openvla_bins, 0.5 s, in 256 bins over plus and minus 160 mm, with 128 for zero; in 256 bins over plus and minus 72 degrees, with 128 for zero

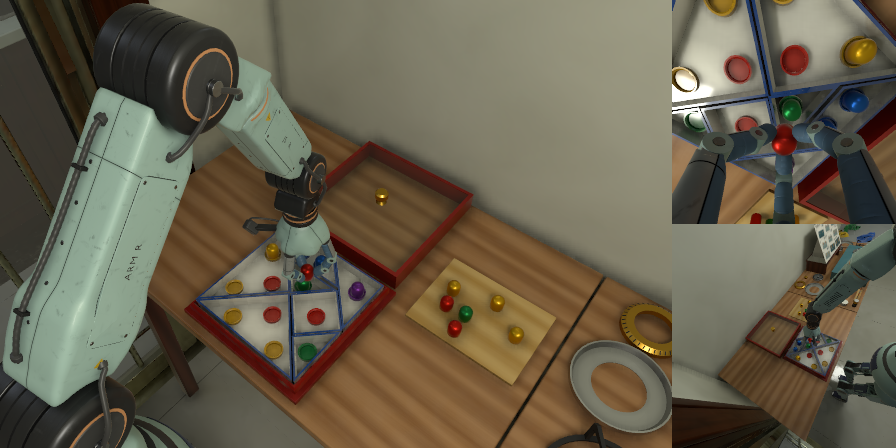R -57 85 1033, 2 67 75, 56 -62 54, 21, tips 0 -17 147, 15 9 147, -18 10 147. Base. Camera 920, -1 -66 -75

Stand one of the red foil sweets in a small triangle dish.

78 138 157 128 127 127 12 128 128 128 128 128 128 128 128 128 128 128 128
